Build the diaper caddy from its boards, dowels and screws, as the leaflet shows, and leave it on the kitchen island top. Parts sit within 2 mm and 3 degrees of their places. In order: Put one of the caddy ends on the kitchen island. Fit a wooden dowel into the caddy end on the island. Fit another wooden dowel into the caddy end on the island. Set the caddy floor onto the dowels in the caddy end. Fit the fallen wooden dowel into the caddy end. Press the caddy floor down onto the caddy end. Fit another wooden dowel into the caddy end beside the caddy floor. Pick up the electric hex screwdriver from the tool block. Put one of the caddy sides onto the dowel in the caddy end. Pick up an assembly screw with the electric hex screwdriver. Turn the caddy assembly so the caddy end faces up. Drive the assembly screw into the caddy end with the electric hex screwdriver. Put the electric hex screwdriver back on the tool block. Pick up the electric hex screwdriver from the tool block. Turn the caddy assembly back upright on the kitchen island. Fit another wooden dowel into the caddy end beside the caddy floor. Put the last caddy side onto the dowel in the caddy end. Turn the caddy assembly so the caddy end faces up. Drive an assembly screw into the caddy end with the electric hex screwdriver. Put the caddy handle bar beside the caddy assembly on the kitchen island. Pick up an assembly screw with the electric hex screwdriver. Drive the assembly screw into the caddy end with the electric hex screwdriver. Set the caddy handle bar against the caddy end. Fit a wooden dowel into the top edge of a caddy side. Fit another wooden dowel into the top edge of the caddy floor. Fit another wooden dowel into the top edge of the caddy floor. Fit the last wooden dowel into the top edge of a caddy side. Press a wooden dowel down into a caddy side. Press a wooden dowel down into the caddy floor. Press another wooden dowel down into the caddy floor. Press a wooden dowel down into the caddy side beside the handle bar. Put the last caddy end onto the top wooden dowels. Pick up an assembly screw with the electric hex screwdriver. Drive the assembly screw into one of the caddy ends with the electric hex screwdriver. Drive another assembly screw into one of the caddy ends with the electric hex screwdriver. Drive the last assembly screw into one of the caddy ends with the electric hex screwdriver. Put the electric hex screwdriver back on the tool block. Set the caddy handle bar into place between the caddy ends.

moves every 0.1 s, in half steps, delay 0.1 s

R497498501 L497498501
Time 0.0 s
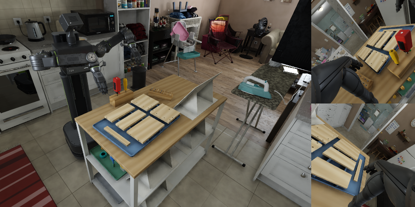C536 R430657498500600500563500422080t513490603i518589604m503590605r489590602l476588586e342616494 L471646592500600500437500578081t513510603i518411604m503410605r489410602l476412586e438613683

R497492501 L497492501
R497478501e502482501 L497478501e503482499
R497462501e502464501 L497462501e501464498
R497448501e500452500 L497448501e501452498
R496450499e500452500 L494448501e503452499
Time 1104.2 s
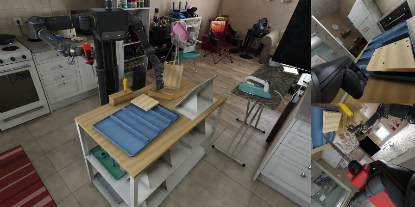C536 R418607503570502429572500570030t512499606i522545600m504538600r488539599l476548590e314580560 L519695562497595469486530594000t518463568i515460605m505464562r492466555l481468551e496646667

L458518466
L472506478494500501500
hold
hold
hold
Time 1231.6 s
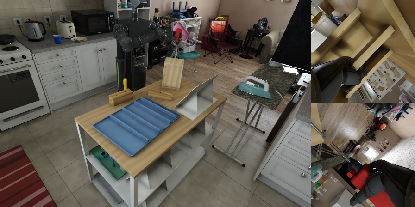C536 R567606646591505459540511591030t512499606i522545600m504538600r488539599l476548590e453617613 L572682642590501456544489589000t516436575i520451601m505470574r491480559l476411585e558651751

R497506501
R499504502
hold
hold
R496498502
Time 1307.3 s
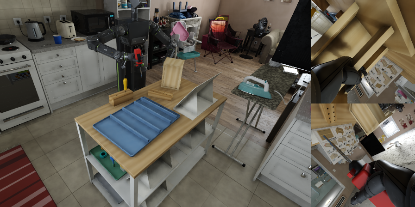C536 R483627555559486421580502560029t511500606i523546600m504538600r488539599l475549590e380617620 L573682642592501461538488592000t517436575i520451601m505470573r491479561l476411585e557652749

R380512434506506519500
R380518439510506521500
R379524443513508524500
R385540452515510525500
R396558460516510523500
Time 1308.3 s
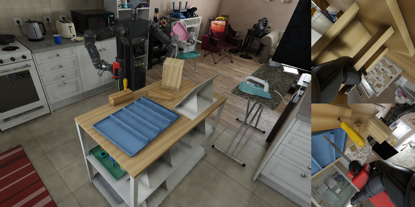C536 R449654538554508416583513555029t511500606i523546600m504538600r488539599l475549590e377613622 L573682642592501461538488592000t517436575i520451601m505470573r491479561l476411585e557652749

R499548504
R498524506
hold
hold
hold
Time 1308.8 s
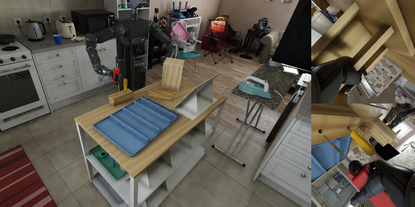C536 R449661538554508416583513554029t511500606i523546600m504538600r488539599l475549590e378617622 L573682642592501461538488592000t517436575i520451601m505470573r491479561l476411585e557652749

hold
hold
R502496504
R502494504
hold
hold
R501494506
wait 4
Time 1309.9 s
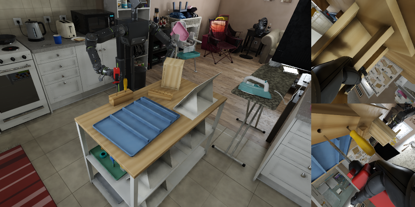C536 R449660538554508416583513554029t511500606i523546600m504538600r488539599l475549590e378617622 L573682642592501461538488592000t517436575i520451601m505470573r491479561l476411585e557652749

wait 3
R499500504
R498506506
R497508508
R497508508
R498508506
R499510504
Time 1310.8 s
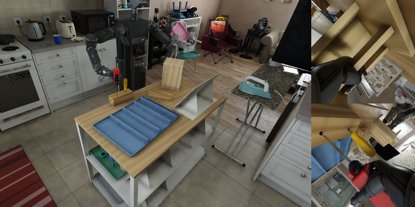C536 R449662539554508416583513555029t511500606i523546600m504538600r488539599l475549590e378618622 L573682642592501461538488592000t517436575i520451601m505470573r491479561l476411585e557652749

R499510504
R499508504
R499508504
R501508506
R502506504
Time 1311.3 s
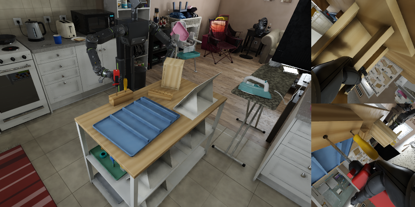C536 R449665539554508416583513555029t511500606i523546600m504538600r488539599l475549590e379620622 L573682642592501462538488592000t517436575i520451601m505470573r491479561l476411585e557652749

R502504504
hold
R499500504
hold
hold
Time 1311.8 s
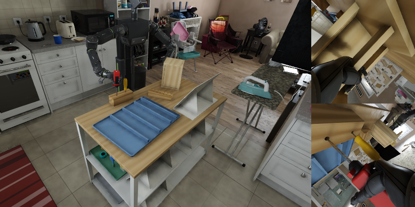C536 R449666538554508416583513555029t511500606i523546600m504538600r488539599l475549590e380621622 L573682642592501462538488592000t517436575i520451601m505470573r491479561l476411585e557652749

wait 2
R499500504
R499506504
R501510506
R501510506
R501510506
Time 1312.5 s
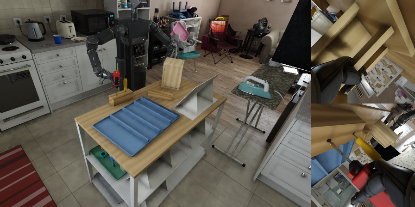C536 R449668539554508416583513555029t511500606i523546600m504538600r488539599l475549590e380622622 L573682642592501462538488592000t517436575i520451601m505470573r491479561l476411585e557652749

R499510504
R501510503
R501510503
R501510503
R501512503
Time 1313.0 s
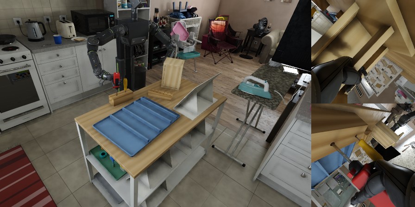C536 R449671539554508416583513555029t511500606i523546600m504538600r488539599l475549590e381624621 L573682642592501462538488592000t517436575i520451601m505470573r491479561l476411585e557652749

R501512503
R502512504
R502510504
R502510504
R501510503
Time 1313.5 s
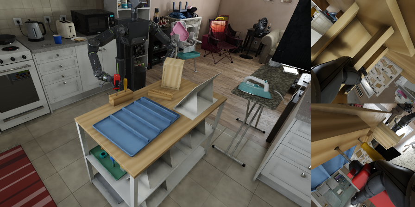C536 R449674539554508416583514555029t511500606i523546600m504538600r488539599l475549590e382626621 L573682642592501462538488592000t517436575i520451601m505470573r491479561l476411585e557652749

R501510503500500500500
R501512503
R502512504
R502512504
R502510504
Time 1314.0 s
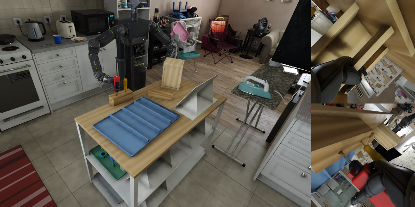C536 R448677539554509416583514555029t511500606i523546600m504538600r488539599l475549590e383629621 L573682642592501462538488592000t517436575i520451601m505470573r491479561l476411585e557652749

R501510503
R501508503
hold
hold
hold
hold
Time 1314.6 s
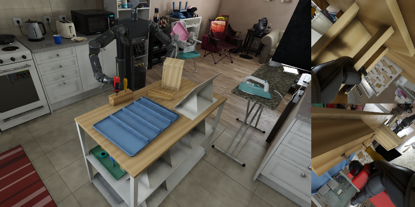C536 R448679539554509416583514555029t511500606i523546600m504538600r488539599l475549590e384630621 L573682642592501462538488592000t517436575i520451601m505470573r491479561l476411585e557652749

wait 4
R503500502
Rt499511502i497493497m500497498r502496498l502496499
Rt501500500i500499500m500499500r500499500l500500501
Rt501500500i500501500m500501500r500501500l500501500
Rt500501501i500501500m500501500r500501499l500501500
Rt500501500m500502499r500502499l500502499
R501500503t499500500i501502500m500503500r499503500l501503500
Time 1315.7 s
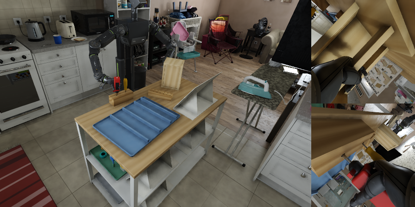C536 R448679539554509416583514555037t511495605i524549601m503540601r488542599l474551590e384630621 L573682642592501462538488592000t517436575i520451601m505470573r491479561l476411585e557652749

R501500503498500499500t501498500i500520504m500519503r499517502l502513501
Rt501495499i499534504m500532504r500528501l501526500
Rt502494498i494537501m501534503r502529501l504531496
Rt502494498i494519499m501525501r503524501l500519497
Rt502496499i495503500r501513501l501504499
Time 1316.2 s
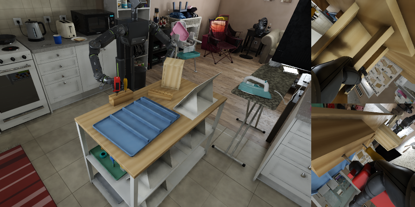C536 R448679539554508416583514555076t512490603i522584605m504573605r488570601l476580589e384630621 L573682642592501462538488592000t517436575i520451601m505470573r491479561l476411585e557652749

Ri497495501r501509501l500499500
Rm499502501
R500496500
Rt500501500
R499496502
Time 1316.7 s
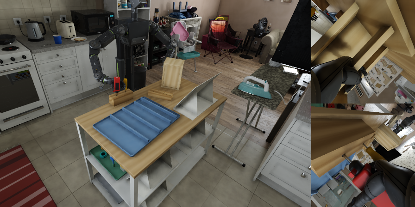C536 R448679538554508416583514555080t514487602i518581605m503582606r489582602l476582589e384631621 L573682642592501462538488592000t517436575i520451601m505470573r491479561l476411585e557652749

Rt499502501
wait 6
Rt500501500
Rt500502501
Rt500503501
Rt500504501
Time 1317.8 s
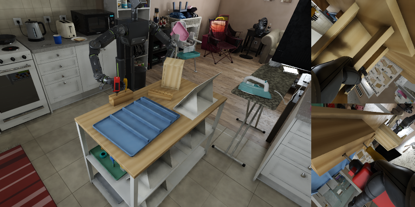C536 R448679538554508416583514555078t513491604i518581605m503582606r489582602l476582588e384630621 L573682642592501462538488592000t517436575i520451601m505470573r491479561l476411585e557652749

Rt500505501
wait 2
R488496511t500502500
R476496520
R464496538
R459498552
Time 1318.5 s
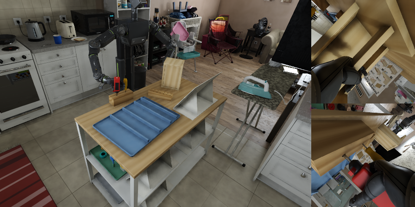C536 R446679540554508416583514555072t513497605i518581605m503582606r489582602l476582588e381628622 L573682642592501462538488592000t517436575i520451601m505470573r491479561l476411585e557652749

R457498562
R456498567
R457494570
R458488568
R460478565
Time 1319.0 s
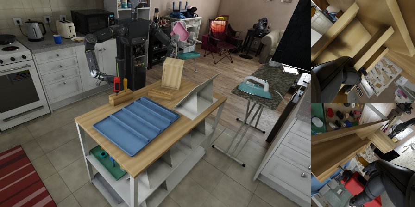C536 R436679553554508416583514554071t513497605i517581605m503582606r489582602l476582588e375613624 L573682642592501462538488592000t517436575i520451601m505470573r491479561l476411585e557652749

R461466560e494424505 Le497504501
R462458559
R462454554
R468460546
R478470536
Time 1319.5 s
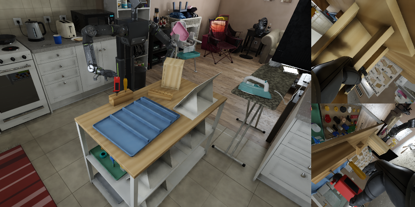C536 R428672565554508416583514554071t513497605i517581605m503582606r489582602l476582588e374597625 L573682642592501462538488592000t517436575i520451601m505470573r491479561l476411585e557652749

R487482523
hold
hold
hold
hold
hold
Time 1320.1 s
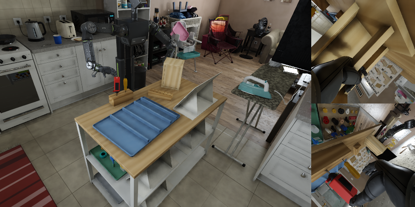C536 R426669569554508416583514555071t513497605i518581605m503582606r489582602l476582588e374594626 L573682642592501462538488592000t517436575i520451601m505470573r491479561l476411585e557652749

hold
R503500502
hold
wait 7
L499490494502500497500
L497482486509500497500
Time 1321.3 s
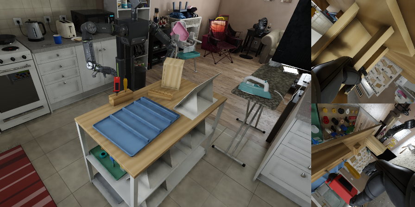C536 R426669569554508416583514555071t513497605i518581605m503582606r489582602l476582588e374594626 L573682642592501462538487591000t517436575i520451601m505470573r491479560l476411585e557652749

L494468474518500495500
R499498502 L491458464525500493500
L493456461529500493500
L498458464532502493500
L504462469531504494500
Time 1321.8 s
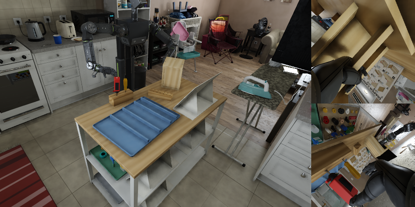C536 R426669568554508416583514555071t513497605i518581605m503582606r489582602l476582588e374594626 L572676635592503461537466587000t517436575i520451601m505470573r491479560l476411585e560645741

R498496506 L511466474531506494500
L515470479528508495500
L518472481528510495500
L520476485528512495500e513442475
L521480488528514495500e512440476
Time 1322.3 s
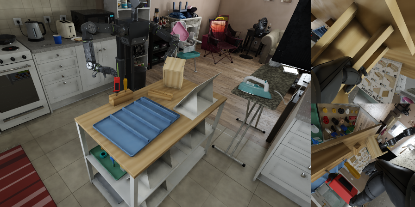C536 R426669568554508416583514555071t513497605i518581605m503582606r489582602l476582588e374594626 L576671629590505457538444573000t517436575i520451601m505470573r491479560l476411585e562634733

L523482492528514495500
L523484494526516494500
L522488496526516494500
L521490498526516494500
L520492499527516492500
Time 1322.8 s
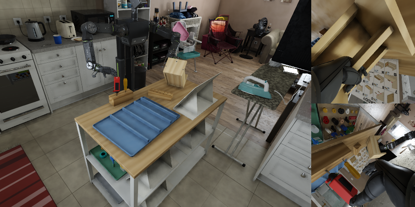C536 R426669568554508416583514555071t513497605i518581605m503582606r489582602l476582588e374594626 L580670626585508449540427555000t517436575i520451601m505470573r491479560l476411585e564623729

L517494500526516491500m500503489l499502501
L515498503527516489500
L512500504527516489500l499503502
L509502504527516489500m500503489
L507504505525514488500l500501501
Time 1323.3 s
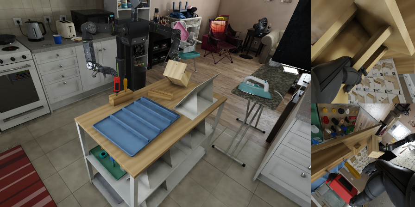C536 R426669568554508416583514555071t513497605i518581605m503582606r489582602l476582588e374594626 L584671626580511441536413533000t517436575i520450601m505470572r491479560l475414587e563615725

L504508505525514488500l500499500
L499512504526512487500
L498512503526512487500m500503489
L493516500526512484500l501499500
L490518498526510484500
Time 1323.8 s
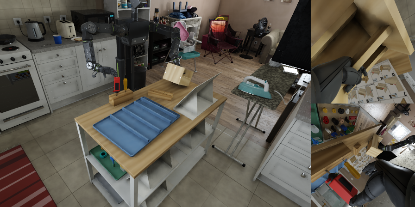C536 R426669568554508416583514555071t513497605i518581605m503582606r489582602l476582588e374594626 L584674625576513436527404512000t517436575i520450601m505470572r491479560l475414587e560612720

L486522495527510482500
L481524492527506482500e471522461
L479528488527504482500e467538460
L479528485523502484500e464544461
L479526485520502485500e463542462
